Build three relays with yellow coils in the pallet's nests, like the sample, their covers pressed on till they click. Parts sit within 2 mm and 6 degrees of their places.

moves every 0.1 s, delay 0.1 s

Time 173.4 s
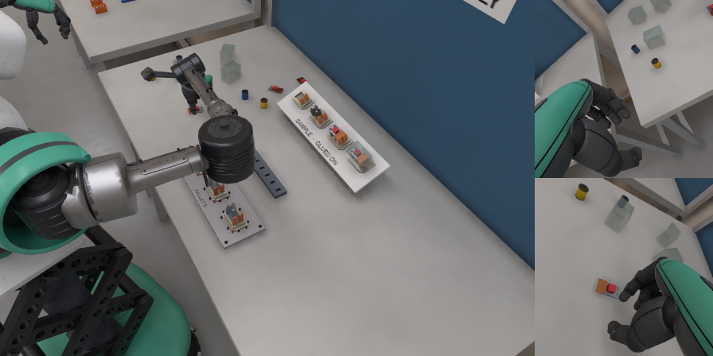C551 R449697482500600499485501599016t515525624i516569625m506543574r490541566l479539560e480636381 L351666511500600501418501443039t515480624i521426625m504426625r488425622l472423609e265620444

R496518522501488500500
R498516510
R499511502
R500505499
hold
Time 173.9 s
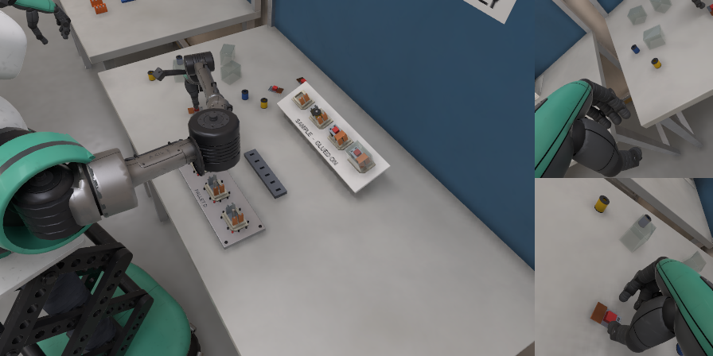C551 R447704490500600499471501596016t515525624i516569625m506543574r490541566l479539560e477641386 L351666511500600501418501443039t515480624i521426625m504426625r488425622l472423609e265620444

hold
hold
R502505498
R503510497e501501498
R502513497
R501511498
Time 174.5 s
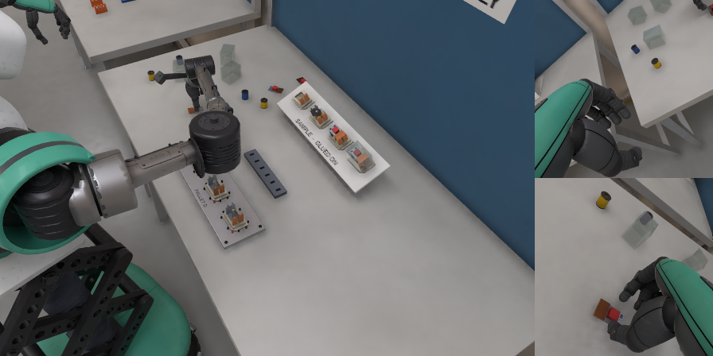C551 R448707489500600499471501596016t515525624i516569625m506543574r490541566l479539560e477642386 L351666511500600501418501443039t515480624i521426625m504426625r488425622l472423609e265620444

R500507499
hold
R500500500
Rt500504500i499496500
hold
Rt500504500i500496500
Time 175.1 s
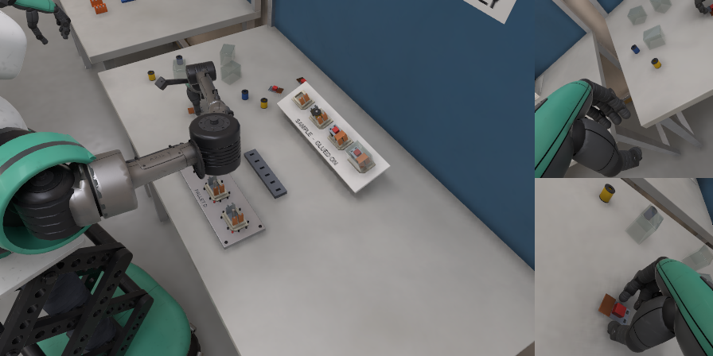C551 R448709489500600499471501596012t515528624i515566625m506543574r490541566l479539560e477643386 L351666511500600501418501443039t515480624i521426625m504426625r488425622l472423609e266620444

Rt500504500i501495500
hold
Rt500503500i500495500
Rt500503500i500495500
Rt500504500i499500500
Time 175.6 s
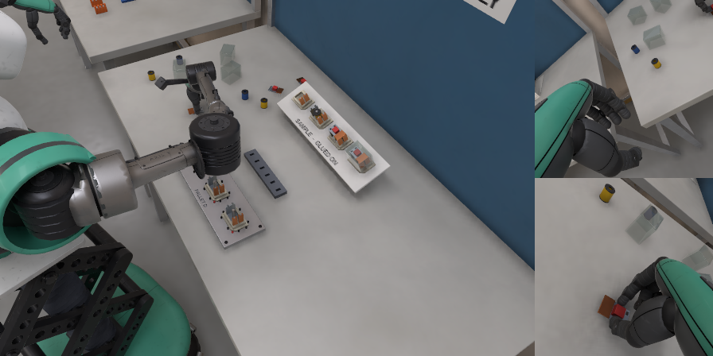C551 R448709489500600499471501596005t515532624i516561626m506543574r490541566l479539560e477643386 L351666511500600501418501443039t515480624i521426625m504426625r488425622l472423609e266620444

R501500499t500504500i500501500
Rt500504499i501494499m500500499r500500499l500500499
Rt501508497i502488497m500500497r500500497l500500497
Rt501512495i503484494l501500497
R500498500t501513495i502487495m500500497r500500497
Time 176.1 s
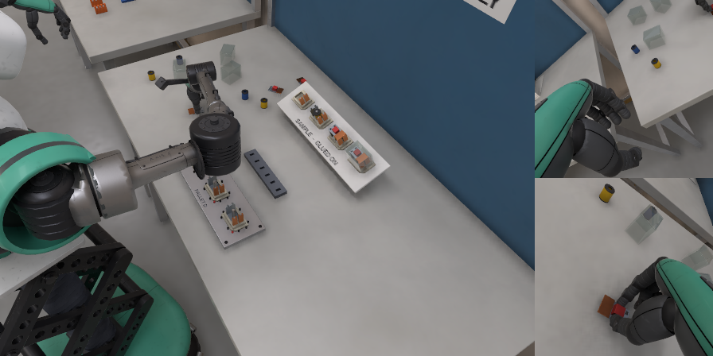C551 R448709489500600499471501596002t515533624i516558625m506544572r490541564l479539557e477643386 L351666511500600501418501443039t515480624i521426625m504426625r488425622l472423609e266620444

R500493500t501515495i502487495m500500497r500500497l501501497
R501487500m500500497
R501481500t501514496m500500497r500500497
R501483499m500500497r500501497l500500498
R500490499
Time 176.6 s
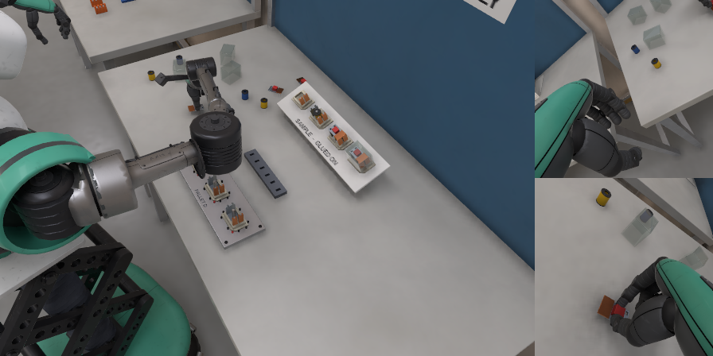C551 R449704489500600499471500596002t515534624i516558625m506544568r490541560l479540554e478640385 L351666511500600501418501443039t515480624i521426625m504426625r488425622l472423609e266620444

Rm500500497r500501497l500501498
hold
Rm500500497r500501498l500501498
R500500499500499500500
R501497492500492500500
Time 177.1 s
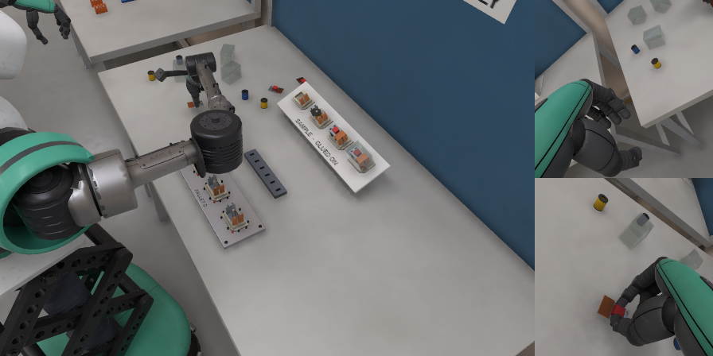C551 R449702488500600499470501596002t515534624i516558625m506544564r490542557l478541551e478640385 L351666511500600501418501443039t515480624i521426625m504426625r488425622l472423609e266620444

R503494483500485500500t502513496m500501499r499501499
R504492474500478500500
R503491469500473501500e510504480
R504490467500470501500
R505490467500470501500
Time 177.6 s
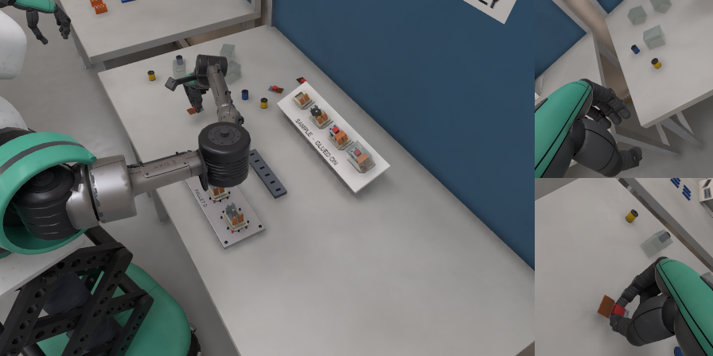C551 R450698474500600500433500574002t516534624i516558625m507545563r489543556l478541551e482642376 L351666511500600501418501443039t515480624i521426625m504426625r488425622l472423609e265620444

R505490466499470501500
R504489467499470501500
R504490467499470501500
R505490468499470501500e503496493
R506489468499470500500
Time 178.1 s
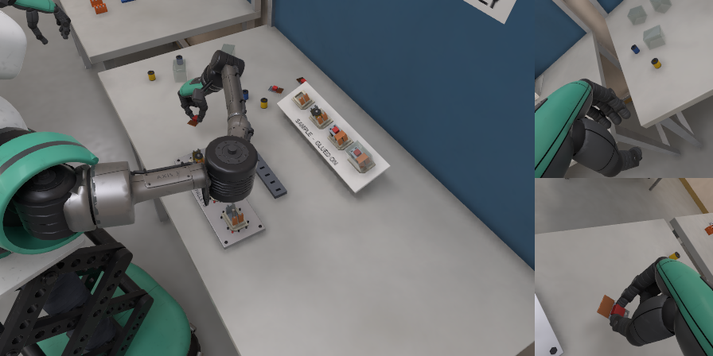C551 R452694459499600500407499537002t516534624i516558625m507545563r489543556l478541551e485644370 L351666511500600501418501443039t515480624i521426625m504426625r488425622l472423609e265620444

R506489468499470500500
R505491467499470501500
R504492467499470501500
R503492467499470500500
R503491467499470500500e502494495
